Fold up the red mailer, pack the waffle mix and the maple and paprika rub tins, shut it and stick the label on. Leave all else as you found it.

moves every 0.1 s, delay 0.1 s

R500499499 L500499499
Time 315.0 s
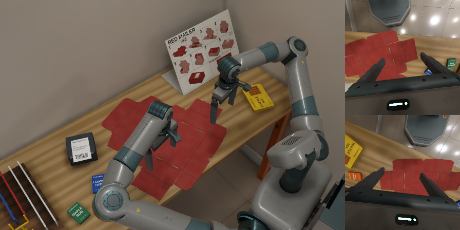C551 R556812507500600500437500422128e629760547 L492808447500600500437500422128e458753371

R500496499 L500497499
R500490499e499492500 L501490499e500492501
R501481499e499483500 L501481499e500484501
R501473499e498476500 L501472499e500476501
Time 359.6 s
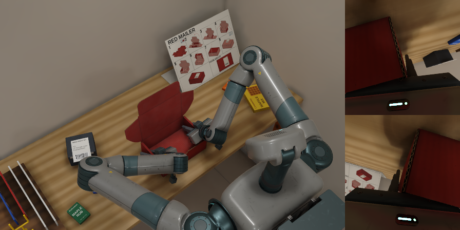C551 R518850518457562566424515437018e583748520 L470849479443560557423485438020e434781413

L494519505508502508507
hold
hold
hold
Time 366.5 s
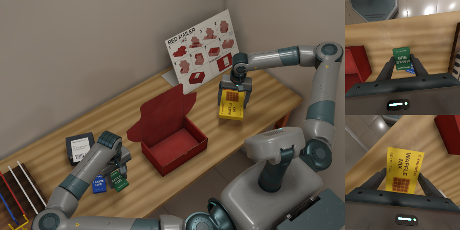C551 R567832532498600502402498521109e648743523 L453829436499600500423499436056e416759362

R441487451499520501500e436479505 L521493511501502499500
R440489451500520502500e434481502
R439490450500520502500e431484499
R440493450500519502500e429486495
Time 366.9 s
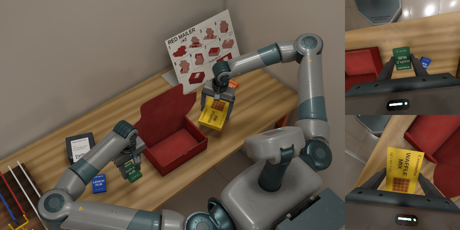C551 R545828515498600503410497544109e625735524 L461827440500600500422500438056e417758367

R441495451500519502500e428488491
R441497452500519502500e427489486
R440499452500520502500e426492482
R440501452500520501500e426495478
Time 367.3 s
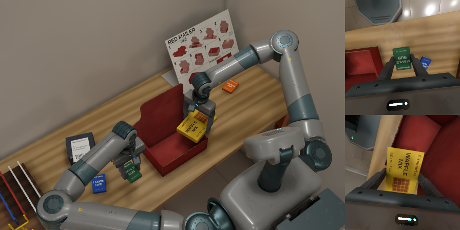C551 R524827498497600504423496564109e599730519 L460827440500600500422500438056e417759367

R444502454500518501500e431498476
R462502468500512501500e453500482
R482500484500506502500
hold
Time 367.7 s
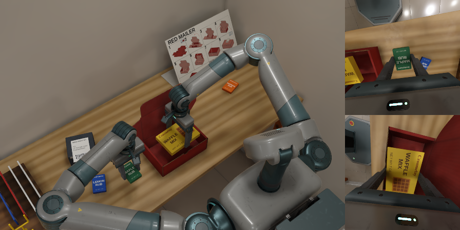C551 R506828484498600504437495578109e580729513 L460827440500600501422501438056e417758367

R502498501 L503498500
hold
hold
hold
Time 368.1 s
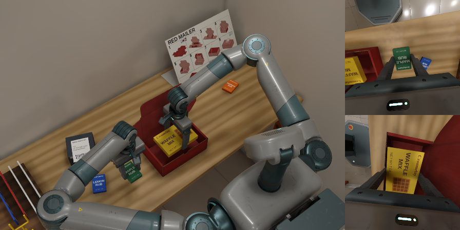C551 R505828484497600504438495578109e580729513 L461827440500600500422500438056e417758367

hold
R502498501
hold
hold
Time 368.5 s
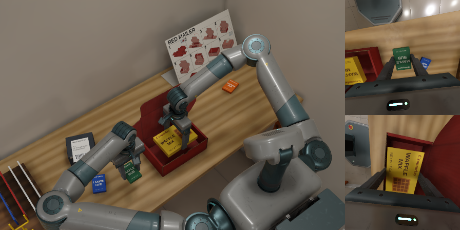C551 R505828484497600504438495578109e581729513 L460827440500600500422501438056e417759367

hold
R500510503500501500500
R498523507500503500500
R498535507499503499500
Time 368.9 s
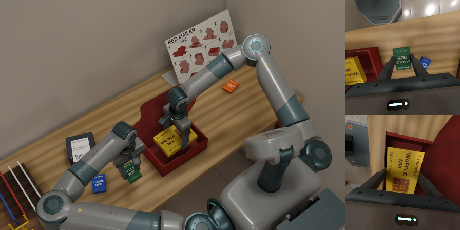C551 R505831485497600504439495579109e580731513 L460827440500600501422501438056e417759367

R499540504
R500540501499500499500
R501537499499500499500e489525503
R501531499498500499500e491521502
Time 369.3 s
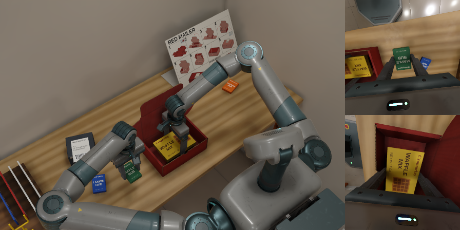C551 R504846486498600503440497580109e576741515 L460827440500600500422500438056e417758367

R502525499498500499500
R502515500
hold
R501500500
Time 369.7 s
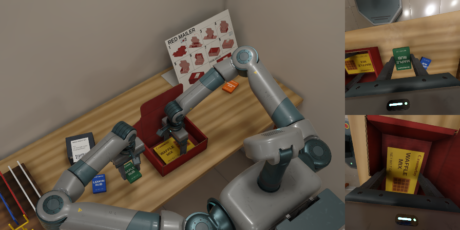C551 R504853486500600501440499580109e574745516 L460827440500600500422501438056e417758367

hold
hold
R501500500500500500507
hold
hold
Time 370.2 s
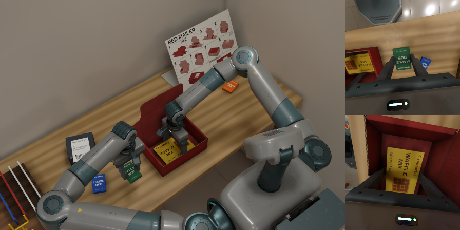C551 R504853486500600501440499580116e574746516 L460827440500600500422501438056e417759367

hold
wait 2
R501487499501500501500
R502466499502500502500
R505449500503500503500
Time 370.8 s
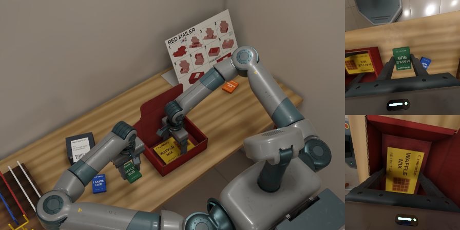C551 R504849486499600502440498580116e575743515 L460827440500600500422501438056e417759367

R509442502503500503500
R520449508503499502500 L512498511
R536462516502498501500e542475507 L530499531e509495548
R551477527500497500500e556485513 L548500550499501501500e516493574
